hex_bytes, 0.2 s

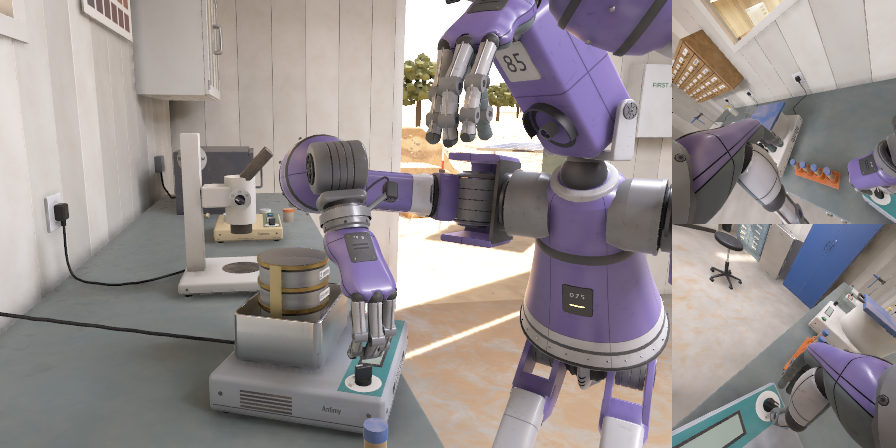R 40 271 600, -6 99 16, 35 17 -92, 29, tips 15 25 124, 21 69 126, 4 69 125, -12 69 122. L 129 10 517, 0 100 0, 59 0 81, 96, tips 15 12 123, 21 -106 124, 4 -106 125, -13 -107 122. Camera 394, 0 20 98, 100 -1 0

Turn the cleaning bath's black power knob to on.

803819872800800800B27800800800800800800800800800800800800800800800800800800000800800800800800800800800800800800800
